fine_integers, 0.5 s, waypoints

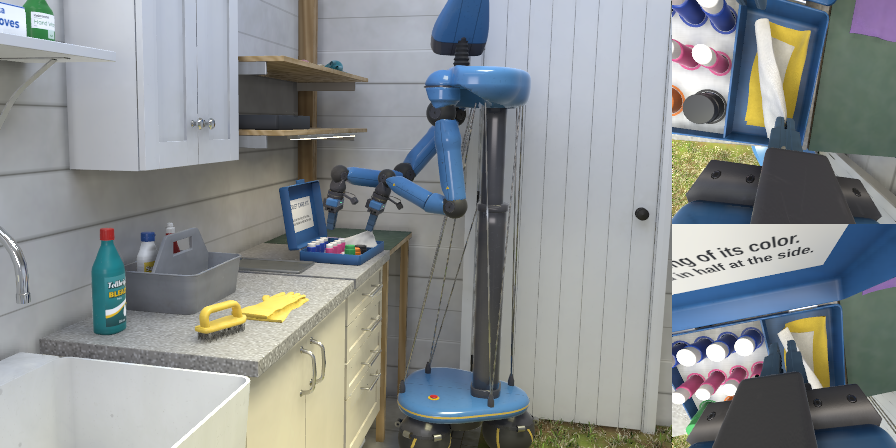R 528 180 110, 18 -6 -98, -6 -100 5, 11. L 375 126 103, 32 -6 -94, -6 -100 4, 2. Base. Camera -272 3079 538, 26 -96 -14, -97 -26 1
52785,17971,10968,30750,-787,2756,1118,37462,12583,10313,30491,-756,5076,188,0,0,0

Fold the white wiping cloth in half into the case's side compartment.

52780,17979,10970,30751,-786,2756,1118,37306,13575,7857,30459,-769,5080,25,-5,6,1
